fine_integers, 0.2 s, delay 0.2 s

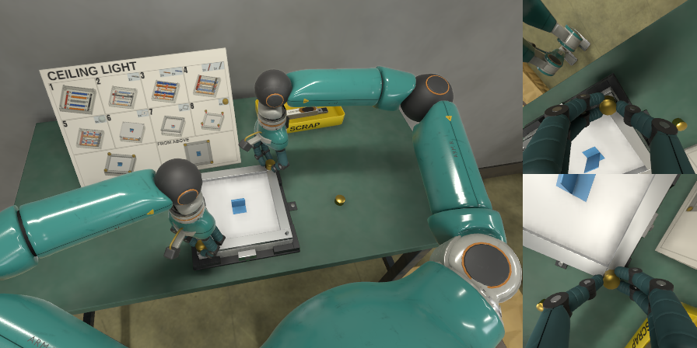R 524 -84 72, 0 -1 -100, 97 26 0, 15, tips 0 -17 145, 12 15 146, -12 16 147. L 388 144 71, 1 -1 -100, 74 68 0, 15, tips 0 16 144, 12 -15 146, -12 -16 146. Base. Camera 65 158 738, 53 -25 -81, -41 -91 1
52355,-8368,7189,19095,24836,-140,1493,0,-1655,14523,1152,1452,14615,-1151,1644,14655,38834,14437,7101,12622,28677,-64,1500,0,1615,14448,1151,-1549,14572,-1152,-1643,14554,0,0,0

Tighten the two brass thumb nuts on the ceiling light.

52384,-8279,7191,27939,14125,-131,51,0,-506,14046,1152,714,14323,-1151,713,14342,38777,14289,7110,23760,20387,73,58,0,250,13884,1152,-532,14176,-1151,-625,14157,2,-5,-1
